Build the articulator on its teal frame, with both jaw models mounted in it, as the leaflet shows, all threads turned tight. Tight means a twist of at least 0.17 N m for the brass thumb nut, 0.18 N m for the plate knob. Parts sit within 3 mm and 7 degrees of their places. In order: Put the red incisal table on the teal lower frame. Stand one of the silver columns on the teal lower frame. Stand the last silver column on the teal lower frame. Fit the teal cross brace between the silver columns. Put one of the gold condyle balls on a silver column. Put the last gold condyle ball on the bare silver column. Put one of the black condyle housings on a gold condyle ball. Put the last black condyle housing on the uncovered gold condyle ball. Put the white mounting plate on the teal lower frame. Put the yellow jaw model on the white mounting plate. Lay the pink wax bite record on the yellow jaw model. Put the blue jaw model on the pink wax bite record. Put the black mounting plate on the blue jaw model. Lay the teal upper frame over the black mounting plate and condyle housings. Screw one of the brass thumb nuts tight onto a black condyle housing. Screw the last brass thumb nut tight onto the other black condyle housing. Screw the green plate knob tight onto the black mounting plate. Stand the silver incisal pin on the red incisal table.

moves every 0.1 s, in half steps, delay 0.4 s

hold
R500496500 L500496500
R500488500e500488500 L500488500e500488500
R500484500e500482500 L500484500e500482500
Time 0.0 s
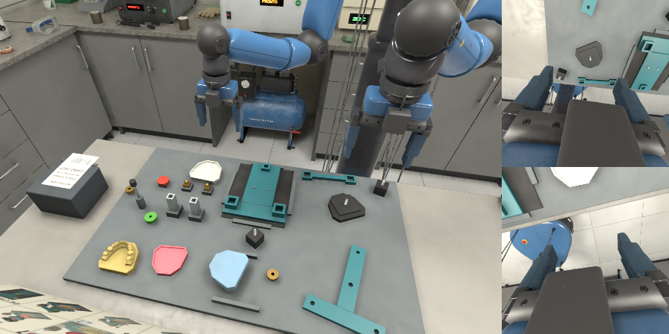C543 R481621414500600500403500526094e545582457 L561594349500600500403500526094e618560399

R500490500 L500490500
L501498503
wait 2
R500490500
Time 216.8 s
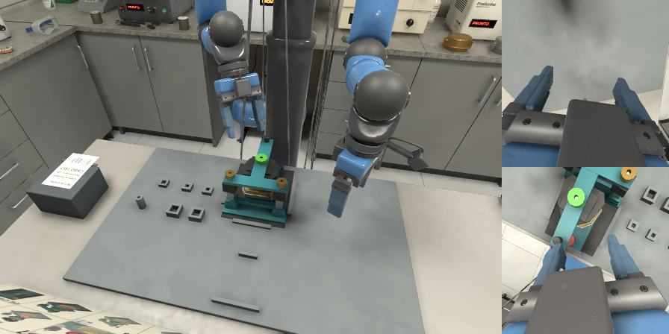C543 R496608387519588456408499460066e472582487 L551617344500600500564500577094e571576420

R462504499
hold
R497500501
hold
hold
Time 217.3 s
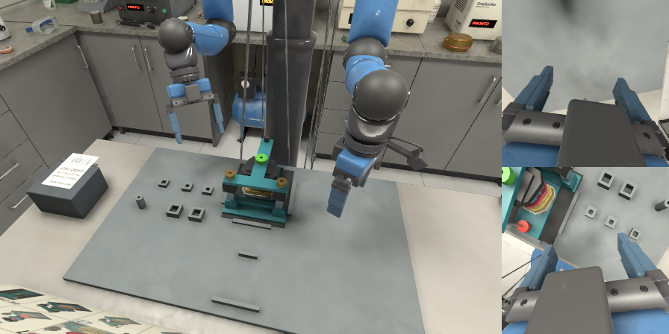C543 R470612388519588456408500460094e477581490 L551617344500600500564500577094e571576420

hold
hold
hold
hold
hold
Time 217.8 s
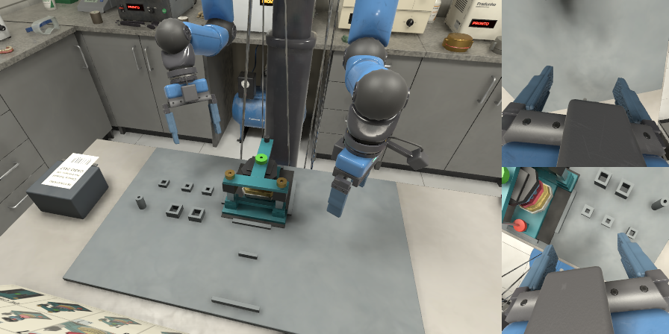C543 R469612388518588456408499460094e477581489 L551617344500600500564500577094e571576420

hold
hold
hold
hold
hold
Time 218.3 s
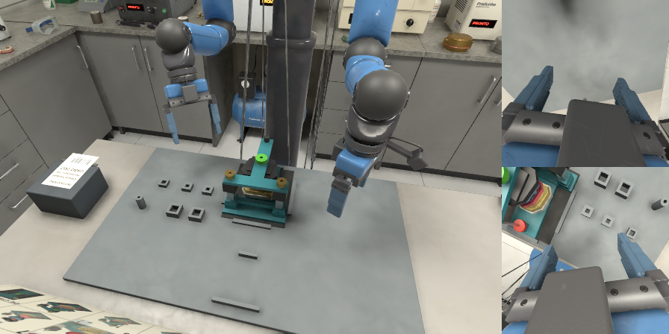C543 R469612388518588456408499460094e477581489 L551617344500600500564500577094e571576420

done
